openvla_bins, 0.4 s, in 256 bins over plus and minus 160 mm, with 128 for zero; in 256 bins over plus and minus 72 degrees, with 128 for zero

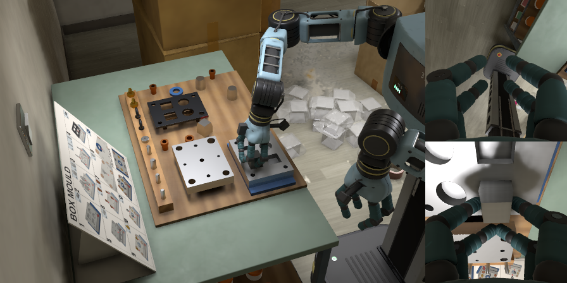R 101 47 1348, -16 77 61, 29 63 -72, 29, tips 19 -23 130, 19 23 131, -19 5 125, -19 -5 125. L 302 148 986, 4 73 68, -64 -50 58, 22, tips 19 19 131, 19 -19 131, -19 -19 131, -19 18 131. Base. Camera 1037, -4 -73 -68

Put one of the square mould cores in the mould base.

128 133 132 128 128 128 37 128 108 135 128 158 143 128 142 136 128 114 136 128 128 128 128 128 128 51 128 128 128 128 128 128 128 128 128 128 128 128 128 128 128
